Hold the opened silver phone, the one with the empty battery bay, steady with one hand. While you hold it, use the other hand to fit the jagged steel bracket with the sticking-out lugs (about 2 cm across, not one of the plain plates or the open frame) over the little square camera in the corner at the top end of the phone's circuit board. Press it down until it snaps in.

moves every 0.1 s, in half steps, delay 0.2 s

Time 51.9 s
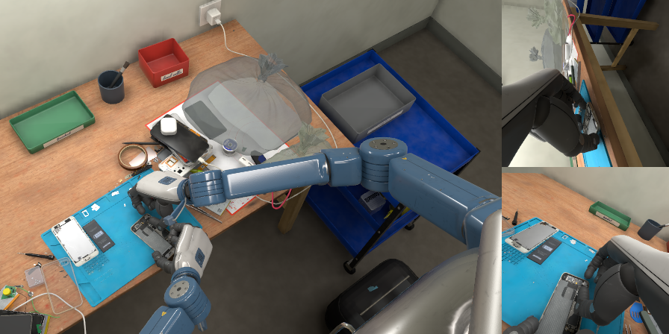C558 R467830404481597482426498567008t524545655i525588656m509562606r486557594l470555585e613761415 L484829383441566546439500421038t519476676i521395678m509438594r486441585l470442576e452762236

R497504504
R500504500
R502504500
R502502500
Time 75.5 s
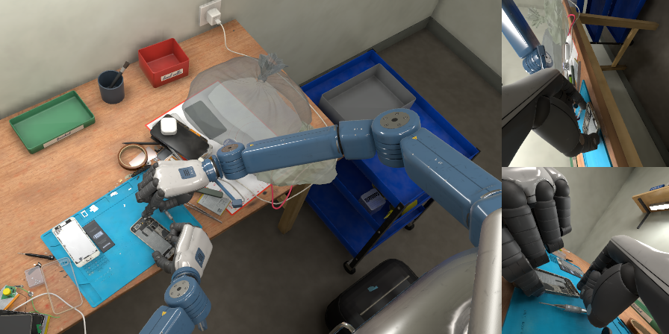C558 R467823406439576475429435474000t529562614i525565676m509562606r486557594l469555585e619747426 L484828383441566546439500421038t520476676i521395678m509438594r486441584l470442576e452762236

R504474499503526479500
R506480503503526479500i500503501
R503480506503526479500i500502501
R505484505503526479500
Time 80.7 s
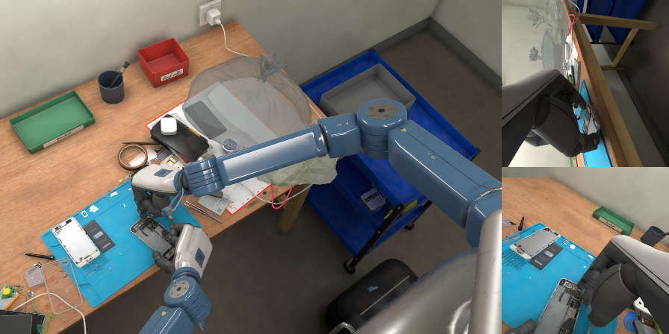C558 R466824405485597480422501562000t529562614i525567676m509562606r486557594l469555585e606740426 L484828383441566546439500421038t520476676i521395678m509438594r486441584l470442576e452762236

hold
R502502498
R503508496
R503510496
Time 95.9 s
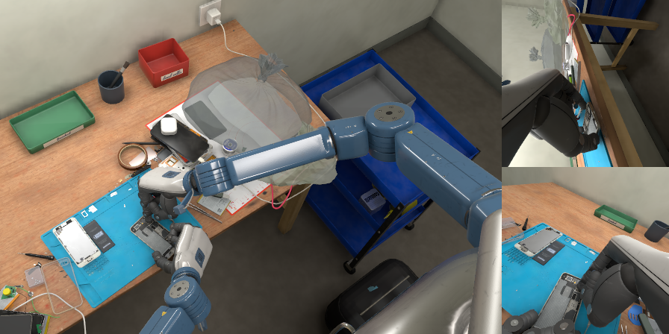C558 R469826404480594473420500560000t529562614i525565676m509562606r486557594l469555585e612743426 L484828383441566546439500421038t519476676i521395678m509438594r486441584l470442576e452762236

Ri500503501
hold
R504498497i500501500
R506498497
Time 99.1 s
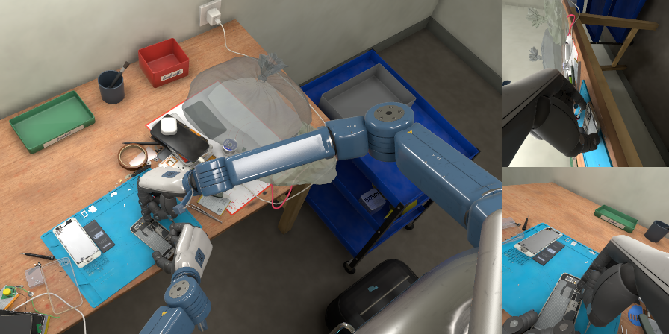C558 R469826404480594473420500560000t529562614i525568677m509562606r486557594l469555585e612743426 L484828383441566546439500421038t519476676i521395678m509438594r486441584l470442576e452762236

R500498500
R500498500i500500501
Ri499502501
Ri500501501
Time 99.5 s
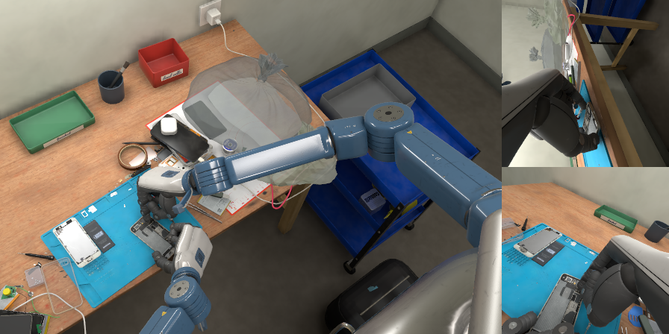C558 R469826404480594473420500560000t529562614i525567676m509562606r486557594l469555585e612743426 L484828383441566546439500421038t519476676i521395678m509438594r486441584l470442576e452762236

hold
Ri500502501
hold
Ri499501500
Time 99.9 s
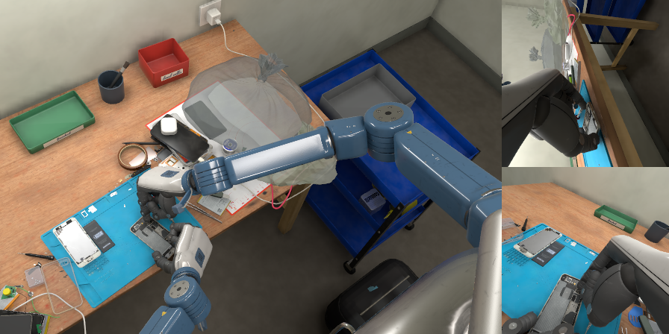C558 R468826404480594473420500560000t529562614i525567676m509562606r486557594l469555585e612743426 L484828383441566546439500421038t519476676i521395678m509438594r486441584l470442576e452762236

R504498499i499502501
R506494497
R504492497
R504488501i500501500
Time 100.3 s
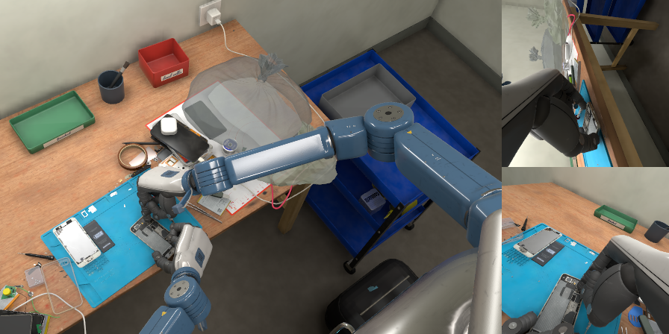C558 R469826404480594473420500560000t529562614i525567676m509562606r486557594l469555585e612743426 L484828383441566546439500421038t519476676i521395678m509438594r486441584l470442576e452762236

R503482508
R506480515
R511484525i500498500
R513490522
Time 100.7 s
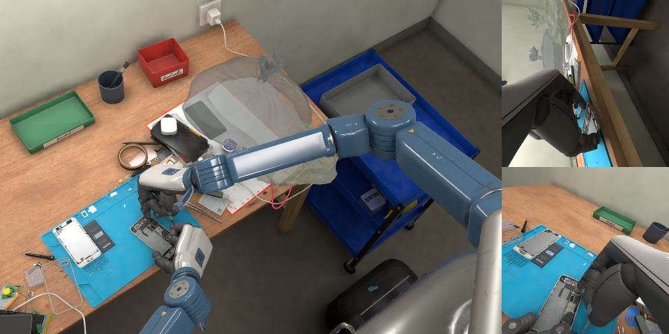C558 R469824405480594474420500560000t529562614i524568677m509562606r486557594l469555585e613742427 L484828383441566546439500421038t519476676i521395678m509438594r486441584l470442576e452762236

R508494513
Ri500501500
hold
hold
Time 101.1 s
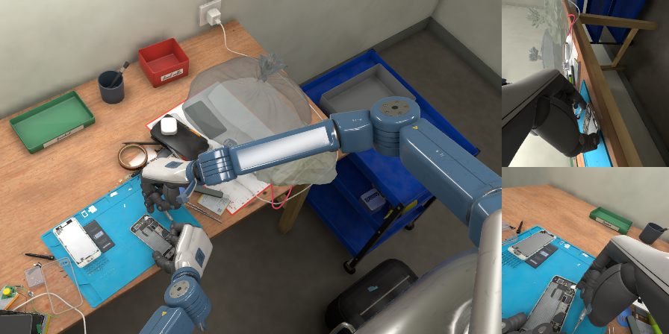C558 R471822409480594473420500560000t529562614i525567676m509562606r486557594l469555585e615740429 L484828383441566546439500421038t519476676i521395678m509438594r486441584l470442576e452762236

R498500484i500498500
R494504473e485506492
R494510471i500498500e483508490
R495512480i500501501
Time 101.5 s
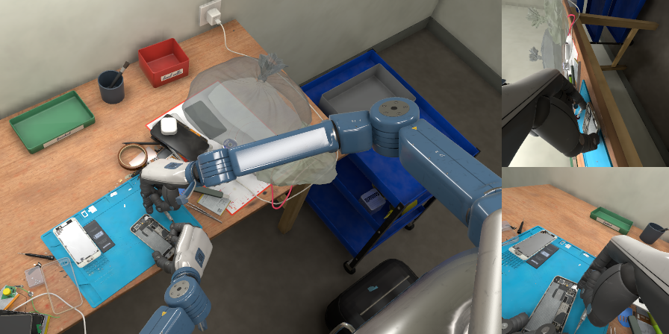C558 R470822407480594473420500560000t529562614i525567676m509562606r486557594l469555585e614740428 L484828383441566546439500421038t519476676i521395678m509438594r486441584l470442576e452762236

R498512488
R501508496
R504506499
R502504500i500499500
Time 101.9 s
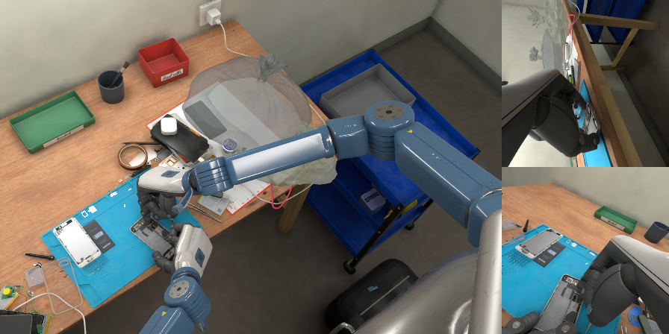C558 R469825403480594473420500560000t529562614i525567676m509562606r486557594l469555585e612742427 L484828383441566546439500421038t519476676i521395678m509438594r486441584l470442576e452762236

R500502502
Ri499500500
R500498502i500501500
R500496502
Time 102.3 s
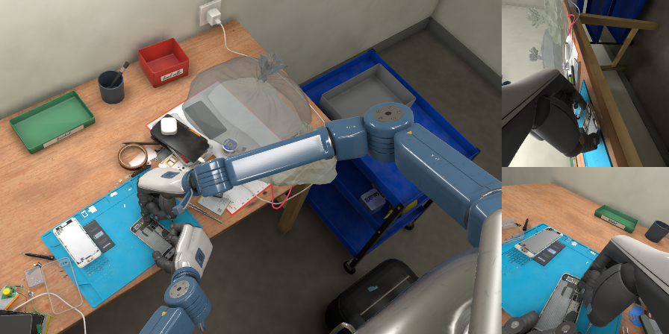C558 R469826404480594473420500560000t529562614i525567677m509562606r486557594l469555585e612743426 L484828383441566546439500421038t519476676i521395678m509438594r486441584l470442576e452762236

R500496502
R500498502i499502501
hold
R500498500
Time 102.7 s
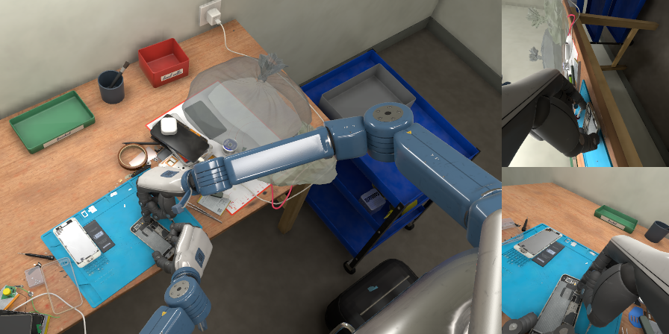C558 R468826404480594473420500560000t529562614i525565676m509562606r486557594l469555585e612743426 L484828383441566546439500421038t519476676i521395678m509438594r486441584l470442576e452762236

hold
R500498502i500501500
hold
Ri500502501
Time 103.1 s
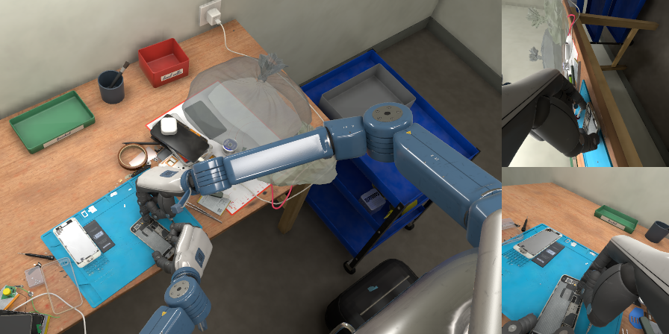C558 R468826404480594473420500560000t529562614i525567676m509562606r486557594l469555585e611743426 L484828383441566546439500421038t519476676i521395678m509438594r486441584l470442576e452762236

Ri499503501
hold
Ri499502501
R502498500i499503501
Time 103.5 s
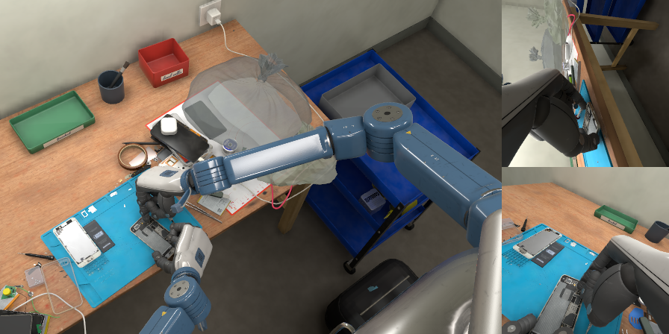C558 R468826404480594473420500560000t529562614i525567676m509562606r486557594l469555585e611743426 L484828383441566546439500421038t519476676i521395678m509438594r486441584l470442576e452762236

R504496497
R504494497i500502501
R504492499
R502488502
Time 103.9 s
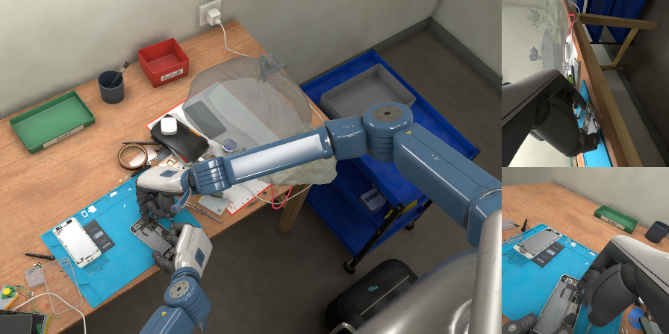C558 R468826404480594473420500560000t529562614i524568677m509562606r486557594l469555585e611743426 L484828383441566546439500421038t519476676i521395678m509438594r486441584l470442576e452762236

R503484508
R508482515i500499500
R513484524
R511488523
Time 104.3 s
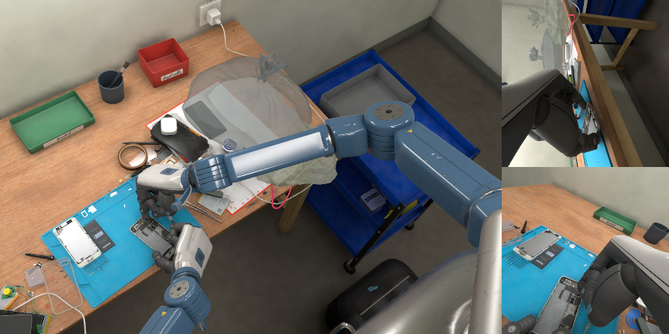C558 R468824405480594474420500560000t529562614i525569677m509562606r486557594l469555585e612742427 L484828383441566546439500421038t519476676i521395678m509438594r486441584l470442576e452762236

R506494513
hold
hold
hold
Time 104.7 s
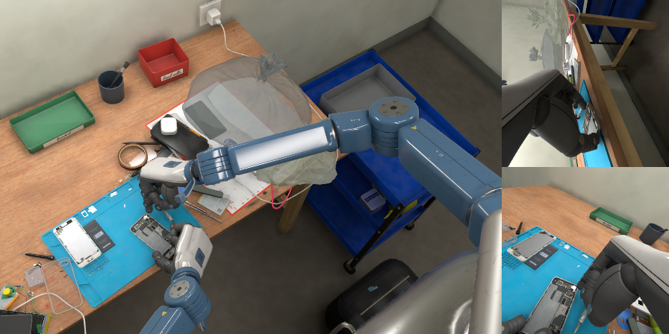C558 R470822409480594473420500560000t529562614i525566676m509562606r486557594l469555585e614740428 L484828383441566546439500421038t519476676i521395678m509438594r486441584l470442576e452762236

R500500484e492500497
R498504472e487506494
R496508472e487512490
R498512482e491510491
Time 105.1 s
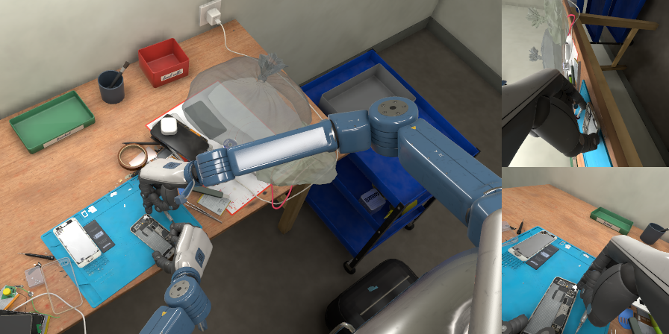C558 R469823407480594473420500560000t529562614i525566676m509562606r486557594l469555585e613740428 L484828383441566546439500421038t519476676i521395678m509438594r486441584l470442576e452762236

R501510490
R503510496
R502506500
R502504502
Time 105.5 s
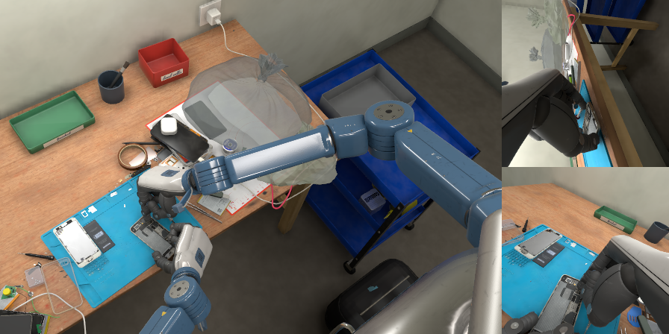C558 R469825404480594473420500560000t529562614i525566676m509562606r486557594l469555585e612742427 L484828383441566546439500421038t519476676i521395678m509438594r486441584l470442576e452762236

R504502501
R506500503
hold
R504496503
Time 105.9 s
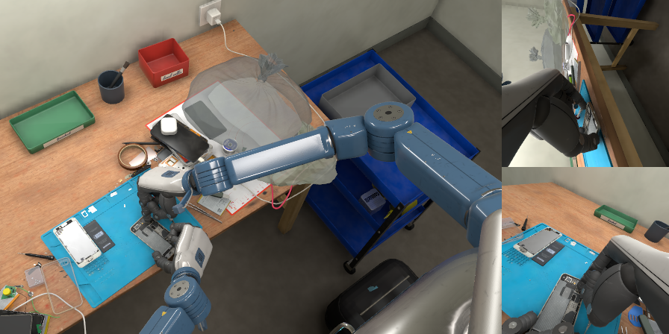C558 R469826404480594473420500560000t529562614i525566676m509562606r486557594l469555585e612742426 L484828383441566546439500421038t519476676i521395678m509438594r486441584l470442576e452762236

hold
R503498504
R503498504
hold
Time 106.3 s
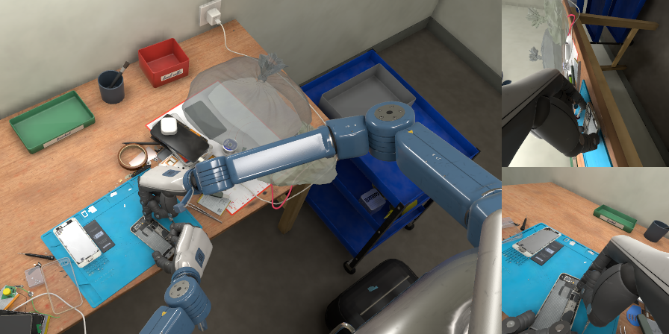C558 R469826405480594473420500560000t529562614i525566676m509562606r486557594l469555585e613742427 L484828383441566546439500421038t519476676i521395678m509438594r486441584l470442576e452762236

hold
R504498501i499502501
hold
Ri499502501
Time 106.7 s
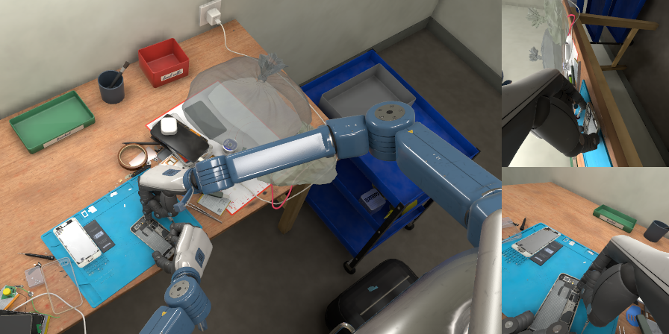C558 R469826405480594473420500560000t529562614i525566676m509562606r486557594l469555585e613742427 L484828383441566546439500421038t519476676i521395678m509438594r486441584l470442576e452762236

hold
hold
R502498498
R499496496i499503501
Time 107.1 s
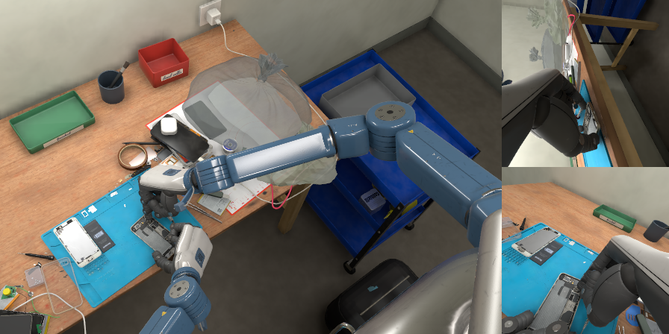C558 R469826405480594473420500560000t529562614i525567677m509562606r486557594l469555585e613742427 L484828383441566546439500421038t519476676i521395678m509438594r486441584l470442576e452762236

R501492496
R502490500i500501500
R505484505
R506482511
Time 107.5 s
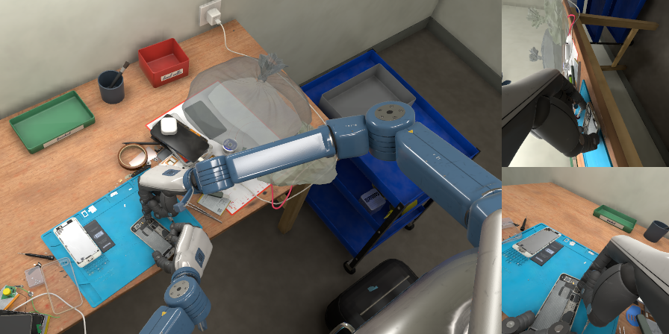C558 R469826405480594473420500560000t529562614i524569677m509562606r486557594l469555585e613742427 L484828383441566546439500421038t519476676i521395678m509438594r486441584l470442576e452762236

R509482521i500499500
R514488526i500500501
R513492521
R507496509
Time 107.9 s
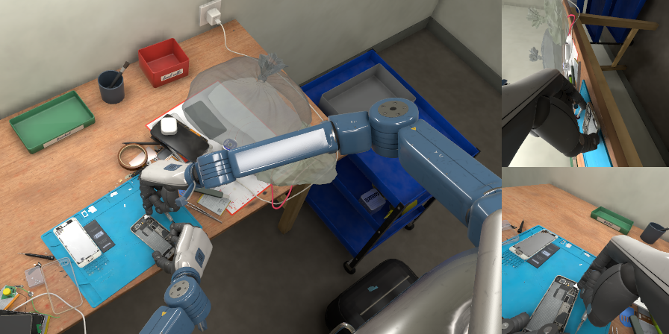C558 R470823408480594474420500560000t529562614i524568677m509562606r486557594l469555585e614740428 L484828383441566546439500421038t519476676i521395678m509438594r486441584l470442576e452762236

hold
hold
hold
hold
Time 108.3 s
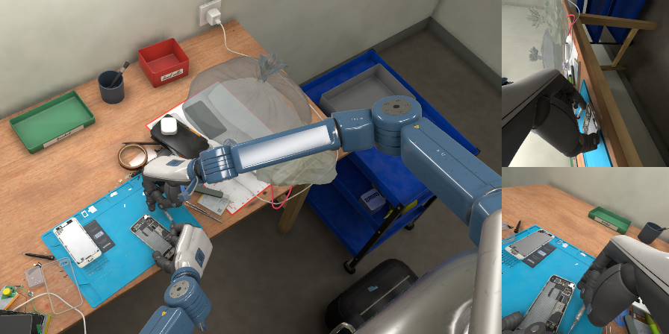C558 R471822410480594473420500560000t529562614i525567676m509562606r486557594l469555585e616739429 L484828383441566546439500421038t519476676i521395678m509438594r486441584l470442576e452762236

hold
hold
hold
hold
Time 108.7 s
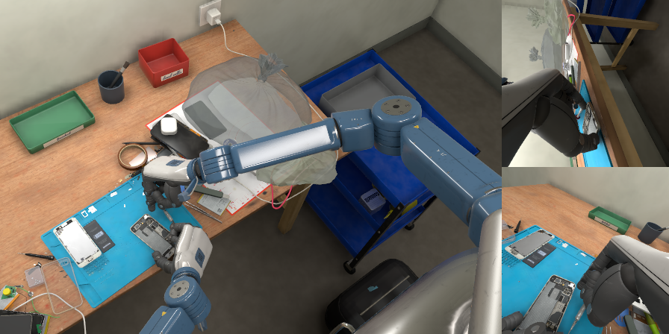C558 R471822410480594473420500560000t529562614i525567676m509562606r486557594l469555585e615739429 L484828383441566546439500421038t519476676i521395678m509438594r486441584l470442576e452762236

hold
hold
hold
hold
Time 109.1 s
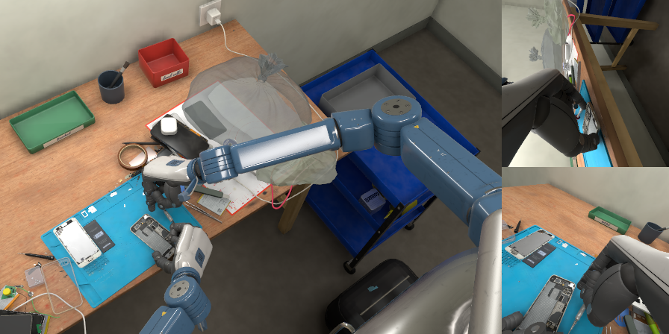C558 R471822410480594473420500560000t529562614i525567676m509562606r486557594l469555585e615739429 L484828383441566546439500421038t519476676i521395678m509438594r486441584l470442576e452762236

hold
hold
hold
hold
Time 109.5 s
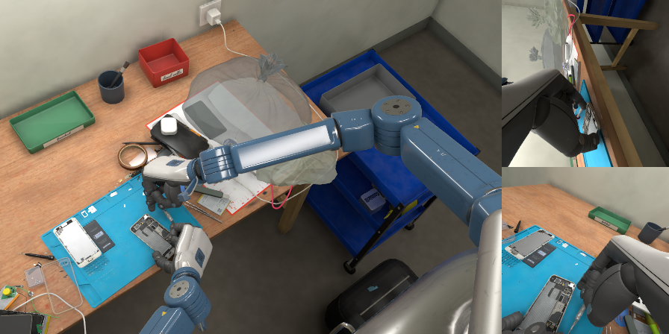C558 R471822410480594473420500560000t529562614i525567676m509562606r486557594l469555585e615739429 L484828383441566546439500421038t519476676i521395678m509438594r486441584l470442576e452762236

hold
hold
hold
Lt504495500
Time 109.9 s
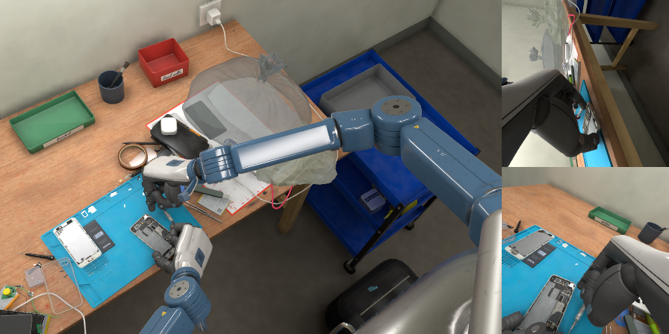C558 R471822410480594473420500560000t529562614i525567676m509562606r486557594l469555585e615739429 L484828383441566546439500421038t519476676i521395678m509438594r486441584l470442576e452762236

hold
hold
hold
hold
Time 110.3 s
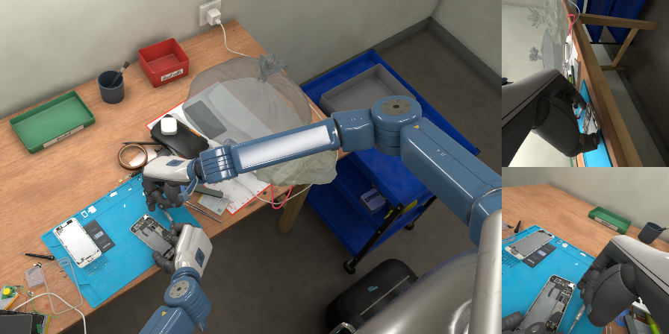C558 R471822410480594473420500560000t529562614i525567676m509562606r486557594l469555585e615739429 L484828383441566546439500421038t520476676i521395678m509438594r486441584l470442576e452762236

hold
hold
R502494498505492507500
R501492494512482515500
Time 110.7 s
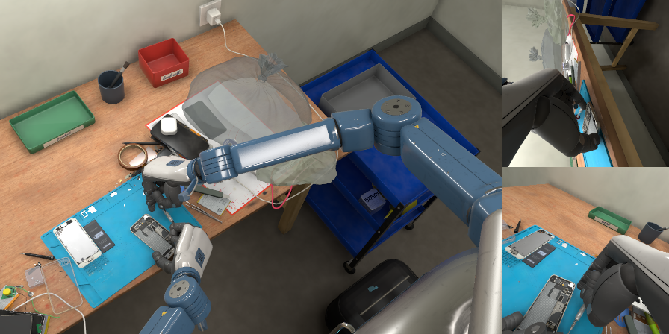C558 R471822410480594473420500560000t529562614i525567676m509562606r486557594l469555585e615739429 L484828383441566546439500421038t520476676i521395678m509438594r486441584l470442576e452762236

R501492492515476520500e519502504
R501492492517474522500
R501492496517474522500
R501494494517474522500
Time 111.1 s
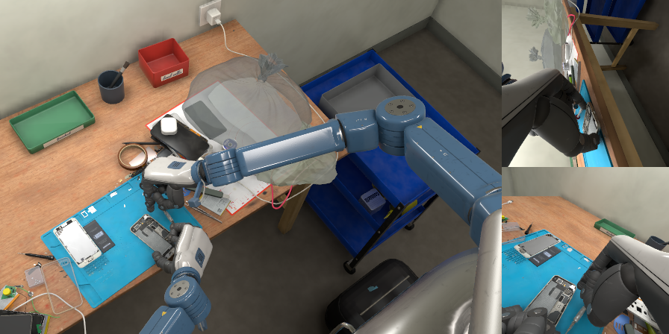C558 R471821409474594478414487549000t529562614i525567676m509562606r486557594l469555585e618740430 L484828383441566546439500421038t520476676i521395678m509438594r486441584l470442576e452762236

R501494494517474522500
R501496494515474522500
R501496496515474522500
R501498494517474520500
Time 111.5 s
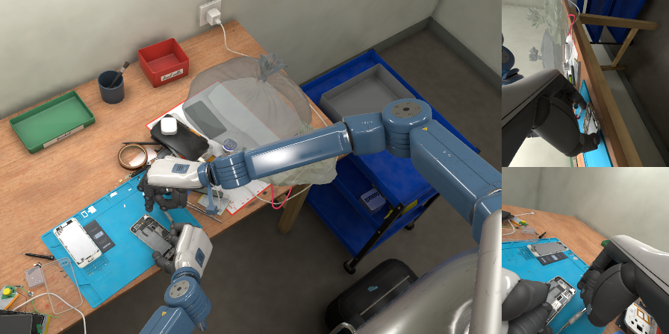C558 R470820408463592485409469528000t529562614i525567676m509562606r486557594l469555585e623742430 L484828383441566546439500421038t520476676i521395678m509438594r486441584l470442576e452762236

R501500494517474520500
R501500494515474522500
R501506496515476522500
R501510496515476520500
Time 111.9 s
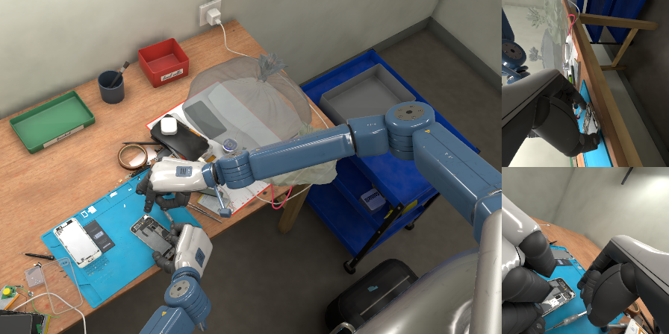C558 R469820407453588488412454506000t529562614i525567676m509562606r486557594l469555585e626744429 L484828383441566546439500421038t520476676i521395678m509438594r486441584l470442576e452762236

R501520496512480517500
R502524498510486513500
R502522498505492507500
R502514498
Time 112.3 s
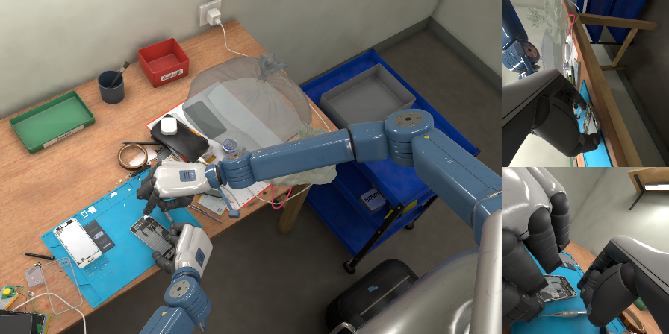C558 R468823407444582489419443486000t529562614i525567676m509562606r486557594l469555585e627748427 L484828383441566546439500421038t520476676i521395678m509438594r486441584l470442576e452762236

R500508498
R502508498
R502506500
R502508500
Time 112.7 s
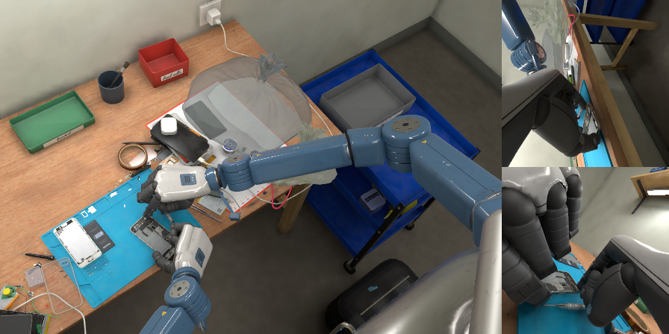C558 R468826407442581489421441484000t529562614i525567676m509562606r486557594l469555585e627751425 L484828383441566546439500421038t520476676i521395678m509438594r486441584l470442576e452762236

R502510500
R502514500
R502518502
R502522502
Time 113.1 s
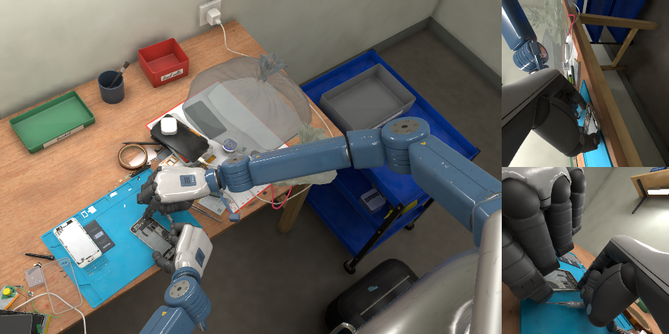C558 R468827406442581488421441484000t529562614i525567677m509562606r486557594l469555585e626752424 L484828383441566546439500421038t520476676i521395678m509438594r486441584l470442576e452762236

hold
hold
Ri500499500
R500520500
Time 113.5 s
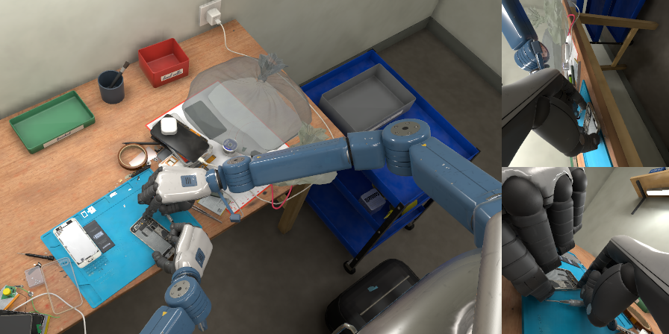C558 R468827406441580488421440484000t529562614i524569677m509562606r486557594l469555585e627753424 L484828383441566546439500421038t520476676i521395678m509438594r486441584l470442576e452762236

Ri500498499
hold
hold
Ri500495498 Lt502494500i500505499
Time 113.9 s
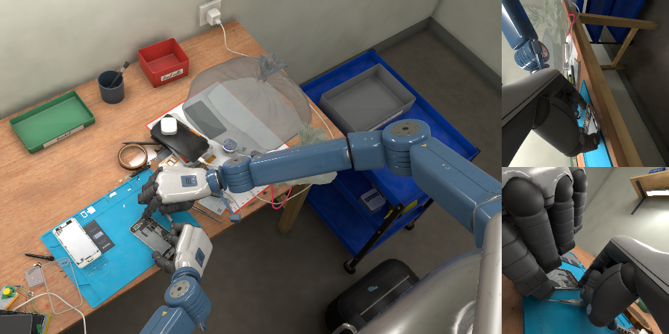C558 R468827406441580488422440484000t529562614i524571678m509562606r486557594l469555585e627753424 L484828383441566546439500421038t520476676i521395678m509438594r486441584l470442576e452762236

Ri501494498
hold
Ri501493498
Ri501492498
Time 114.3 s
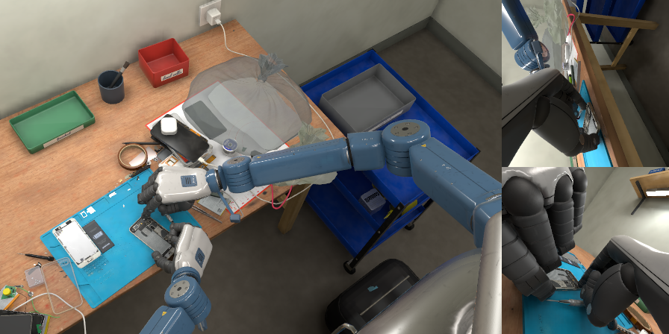C558 R468827406441580488422440484000t529562614i524572678m509562606r486557594l469555585e627754424 L484828383441566546439500421038t519476676i520395678m509438594r486441584l470442576e452762236

hold
Ri501492497
hold
hold
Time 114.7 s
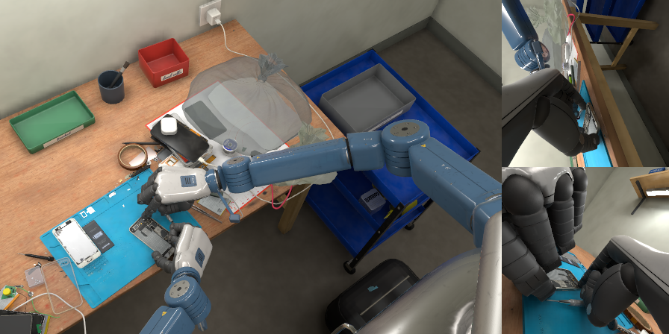C558 R468828406441580488422440484000t529562614i524570677m509562606r486557594l469555585e626754424 L484828383441566546439500421038t519476677i520395678m509438594r486441584l470442576e452762236

Ri501493498
hold
Ri501494498
Ri501492497
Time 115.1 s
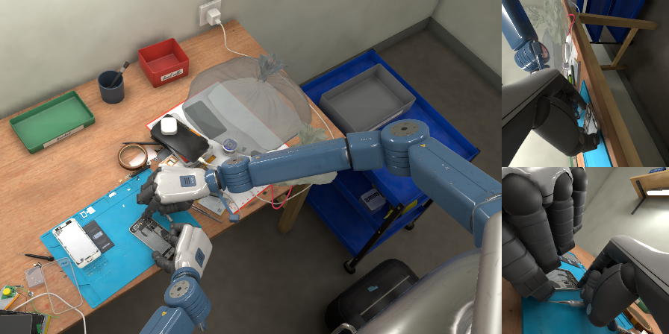C558 R467827406441580488422440484000t529562614i524569677m509562606r486557594l469555585e626754424 L484828383441566546439500421038t519476677i520395678m509438594r486441584l470442576e452762236

hold
Ri501490497
hold
Ri502489496
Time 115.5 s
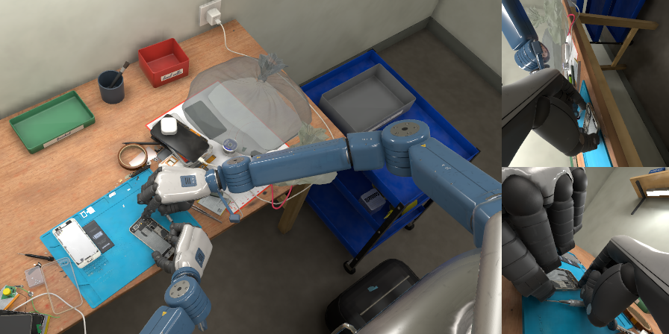C558 R468827406441580488422440484000t529562614i524571678m509562606r486557594l469555585e626754424 L484828383441566546439500421038t519476677i520395678m509438594r486441584l470442576e452762236

hold
hold
Ri501492497
hold
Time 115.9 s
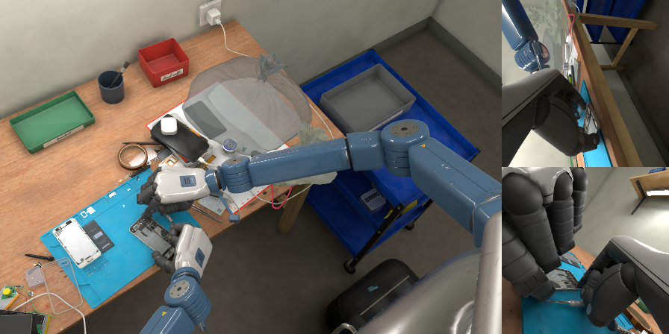C558 R467827406441580488422440484000t529562614i524569677m509562606r486557594l469555585e626754424 L484828383441566546439500421038t519476677i520395678m509438594r486441584l470442576e452762236

R506522501
R506524501i501493498
hold
R504526501i501492497
